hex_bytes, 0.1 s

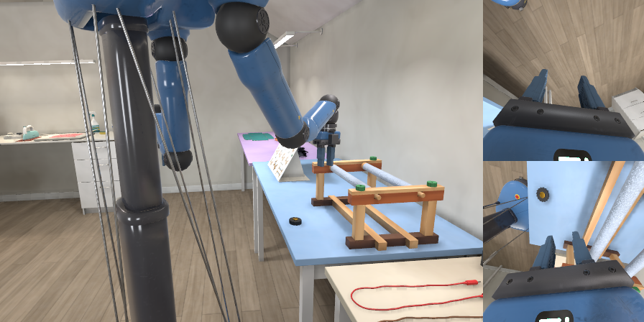R 316 290 1161, -4 100 -6, 89 7 45, 35. L -385 307 1368, -10 98 19, -85 -18 49, 60. Base. Camera 1371, -1 23 97, 100 3 0

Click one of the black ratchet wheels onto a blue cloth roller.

800800800800800800A048008008008008008005B97FC7FB7FF
